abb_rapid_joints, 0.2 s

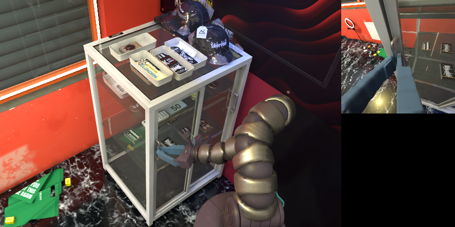R joints -59 23 29 33 98 13 -36, 96 531 245, -37 81 -46, 91 41 0, 7. Torso joints 112. Camera -498 -211 1417, 47 54 -70, 78 -62 5
MoveAbsJ [-58.9,22.5,28.8,33.3,97.5,13.4,-36.3], vmax, fine, tool0;
g_MoveTo 6.5;
Set_torso [112.5];

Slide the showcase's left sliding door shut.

MoveAbsJ [-58.4,22.4,28.0,33.2,96.1,13.4,-34.0], vmax, fine, tool0;
g_MoveTo 35.7;
